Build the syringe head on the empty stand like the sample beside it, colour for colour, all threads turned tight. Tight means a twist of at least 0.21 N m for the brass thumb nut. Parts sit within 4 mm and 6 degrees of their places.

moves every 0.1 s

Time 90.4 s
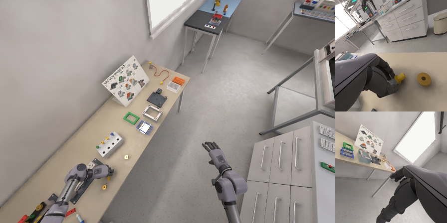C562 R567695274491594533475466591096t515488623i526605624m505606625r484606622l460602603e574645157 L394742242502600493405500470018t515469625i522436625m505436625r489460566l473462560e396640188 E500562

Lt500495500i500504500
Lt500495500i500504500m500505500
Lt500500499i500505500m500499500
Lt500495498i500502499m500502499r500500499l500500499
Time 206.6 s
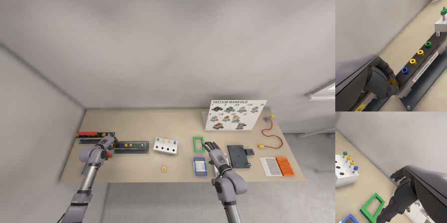C562 R564689276491594533476466591096t515488623i526605624m505606625r484606622l460602603e569640159 L401715296500600500472500404019t516474624i522441625m505440625r489460561l473462555e405644197 E500562

L499500500500510500500t502461483i498519492m500520489l500500498
L499500500500510500500t502460482m500521489r500499497l500499498
L499500500500510500500i498520491l500499498
L499500501500510500500r500499498l500499498
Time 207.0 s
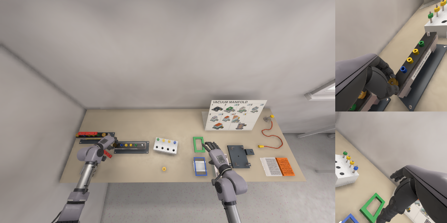C562 R564689276491594533476466591096t515488623i526605624m505606625r484606622l460602603e569640159 L401715296500600500458500409018t517473624i522441625m505440626r488459557l473462553e402643199 E500562

hold
L499499501500503500500
Lt501460482r500498499l500499499
hold
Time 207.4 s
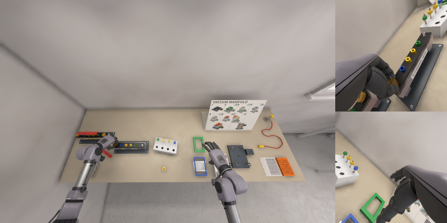C562 R564689276491594533476466591096t515488623i526605624m505606625r484606622l460602603e569640159 L401715296500600500453500412018t517474624i522441625m505440626r488458556l472461551e401643200 E500562

L499500501
L499500501500504500500
L499500501500507500500
L499500501500509500500
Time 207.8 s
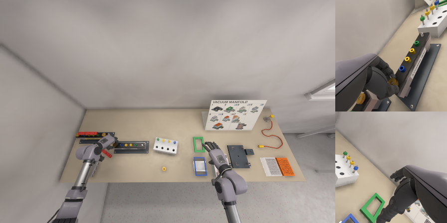C562 R564689276491594533476466591096t515488623i526605624m505606625r484606622l460602603e569640159 L401715296501600500449500414018t517474624i522441625m505440625r488457555l472460551e401642201 E500562

L499500501500509501500
L499500501500509501500
L499500501500509500500
L499500501500509500500
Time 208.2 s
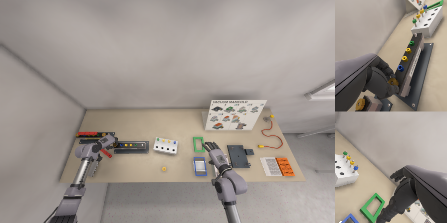C562 R564689276491594533476466591096t515488623i526605624m505606625r484606622l460602603e569640159 L401715296500600500439500420019t516474624i522441625m505440625r488457555l472460551e399642203 E500562

L499500501500508500500t500460482l500499500
L500500501500506500500
hold
hold
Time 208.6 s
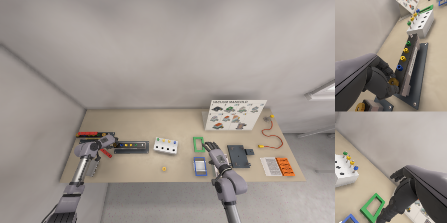C562 R563689276491594533476466591096t515488623i526605624m505606625r484606622l460602603e569640159 L401715296500600500433500425018t516474624i522440625m505441625r488457555l472459551e399641205 E500562

L499500500500504500500
L499500500500507500500
L499500501500509500500
L500500501500509500500
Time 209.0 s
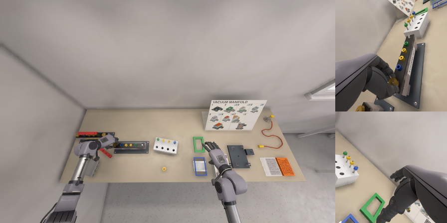C562 R564689276491594533476466591096t515488623i526605624m505606625r484606622l460602603e569640159 L400715296500600500428500431018t516474624i522440625m505441625r488457555l472459551e398641206 E500562

L500500500500509500500
L500500500500509500500
L500500500500509500500t499460482
L500500500500509500500
